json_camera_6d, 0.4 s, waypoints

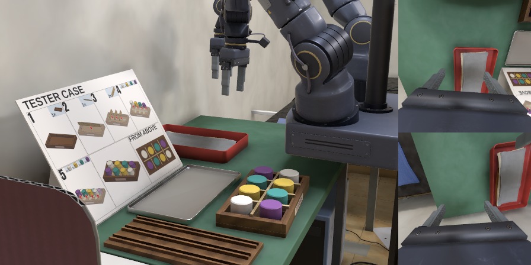R 79 -199 1647, -3 98 21, -49 17 -86, 94. L 101 -130 1446, -4 97 24, -48 19 -85, 93. Base. Camera 472, -2 -96 -28
{"right": {"position": [0.079, -0.199, 1.647], "rotation": [0.872, 0.126, -0.473, -0.489, 0.168, -0.856], "gripper": 0.094}, "left": {"position": [0.101, -0.130, 1.446], "rotation": [0.874, 0.155, -0.461, -0.484, 0.192, -0.854], "gripper": 0.093}, "base": [0.000, 0.000, 0.000]}

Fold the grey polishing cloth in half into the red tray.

{"right": {"position": [0.154, -0.224, 1.657], "rotation": [0.863, 0.130, -0.488, -0.505, 0.225, -0.833], "gripper": 0.108}, "left": {"position": [0.101, -0.153, 1.432], "rotation": [0.871, 0.131, -0.474, -0.492, 0.239, -0.837], "gripper": 0.106}, "base": [0.000, 0.000, 0.000]}
